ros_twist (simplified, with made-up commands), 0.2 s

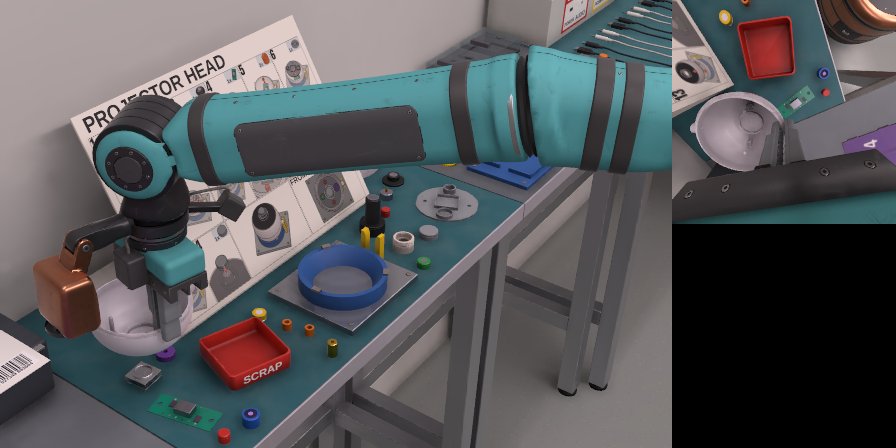R 647 344 112, 0 0 -100, -99 10 0, 5. Camera -72 837 803, 57 -61 -55, -73 -69 1

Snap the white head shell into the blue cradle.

twist: {linear: {x: -0.054, y: -0.129, z: 0.007}, angular: {x: -0.02, y: -0.02, z: -0.59}}
gripper: {position: 0.000}
